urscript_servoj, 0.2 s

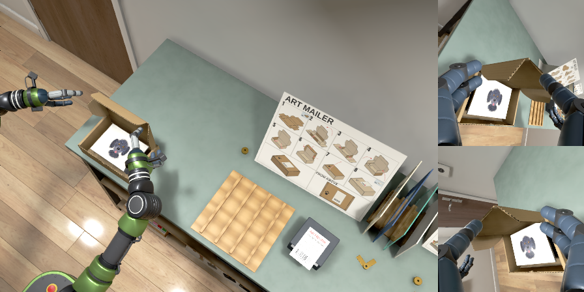R joints 3 17 100 75 -54 95, 722 -100 1031, 73 44 -52, -15 -64 -75, 77, tips 0 -48 145, 12 46 147, -12 47 146. L joints 16 17 99 82 -64 92, 713 214 1032, 75 -41 -52, 16 -64 75, 77, tips 0 48 146, 12 -46 147, -12 -46 147. Torso joints 583. Base. Camera 367 -623 2207, 36 26 -90, 57 -82 0
servoj([0.0471, 0.2882, 1.7471, 1.3156, -0.9339, 1.6657]) # right
rq_move(99) # right
set_thumb([0.000, -0.048, 0.145]) # right
set_index([0.012, 0.046, 0.147]) # right
set_middle([-0.012, 0.047, 0.146]) # right
servoj([0.2819, 0.2979, 1.7320, 1.4351, -1.1133, 1.6097]) # left
rq_move(100) # left
set_thumb([0.000, 0.048, 0.146]) # left
set_index([0.012, -0.046, 0.147]) # left
set_middle([-0.012, -0.046, 0.147]) # left
set_torso([0.583])
set_base([0.000, 0.000, 0.0000])

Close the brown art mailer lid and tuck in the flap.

servoj([-0.0081, 0.3685, 1.6335, 1.3060, -0.8739, 1.6775]) # right
rq_move(98) # right
servoj([0.2199, 0.3735, 1.6242, 1.4221, -1.0475, 1.6280]) # left
rq_move(99) # left
set_base([0.000, 0.000, 0.0002])
